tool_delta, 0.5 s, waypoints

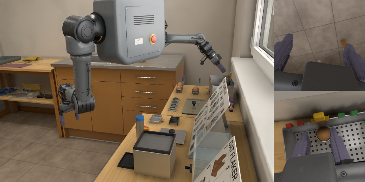R 608 411 1658, 61 78 -14, -24 1 -97, 38. L -441 626 1343, 0 100 0, 68 0 74, 94. Base. Camera 613, -1 31 95, 100 4 0

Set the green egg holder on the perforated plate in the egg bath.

R322466418494511505504 L500500500 B500500500
